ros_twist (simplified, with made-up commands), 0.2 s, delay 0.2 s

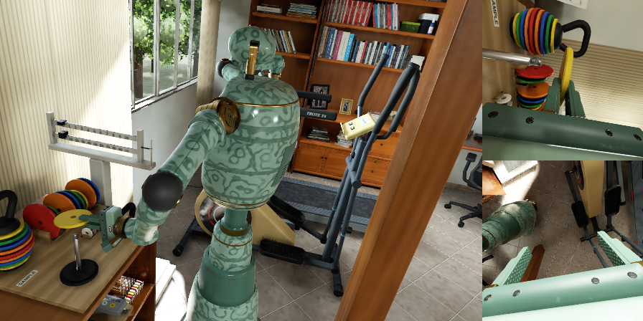R 84 -597 466, 0 0 -100, 0 -100 0, 110. L 346 469 217, 98 17 -8, 10 -7 99, 10. Base. Camera -352 1074 853, 29 -87 -41, -92 -37 12

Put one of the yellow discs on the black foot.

right_twist: {linear: {x: 0.000, y: 0.000, z: 0.000}, angular: {x: 0.00, y: 0.00, z: 0.00}}
right_gripper: {position: 0.110}
left_twist: {linear: {x: -0.020, y: 0.019, z: -0.011}, angular: {x: -0.02, y: -0.02, z: 0.02}}
left_gripper: {position: 0.000}
cmd_vel: {linear: {x: 0.000, y: 0.000}, angular: {z: 0.00}}
